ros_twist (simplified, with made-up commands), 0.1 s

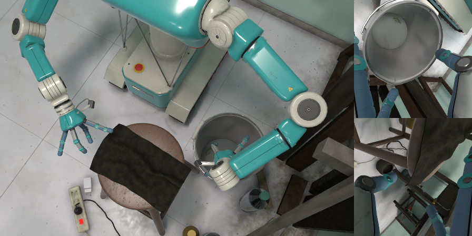R 588 38 476, 41 74 -54, 51 31 80, 67, tips 0 -40 123, 94 0 110, 0 40 123, -96 0 108. L 369 451 402, -48 -9 -87, -23 -95 23, 83, tips 0 52 123, 96 0 109, 0 -44 123, -96 0 109. Camera 683 437 1586, -28 -16 -95, -50 86 0

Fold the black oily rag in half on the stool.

right_twist: {linear: {x: 0.047, y: 0.016, z: -0.028}, angular: {x: 0.00, y: 0.00, z: 0.00}}
right_gripper: {position: 0.068}
right_thumb: {thumb_x: 0.000, thumb_y: 0.000, thumb_z: 0.000}
right_index: {index_x: 0.000, index_y: 0.000, index_z: 0.000}
right_middle: {middle_x: 0.000, middle_y: 0.000, middle_z: 0.000}
right_ring: {ring_x: 0.000, ring_y: 0.000, ring_z: 0.000}
left_twist: {linear: {x: 0.211, y: -0.014, z: 0.192}, angular: {x: -0.20, y: -0.08, z: 0.40}}
left_gripper: {position: 0.065}
left_thumb: {thumb_x: 0.000, thumb_y: -0.020, thumb_z: 0.000}
left_index: {index_x: 0.000, index_y: 0.000, index_z: 0.000}
left_middle: {middle_x: 0.000, middle_y: 0.033, middle_z: -0.001}
left_ring: {ring_x: 0.000, ring_y: 0.000, ring_z: 0.000}
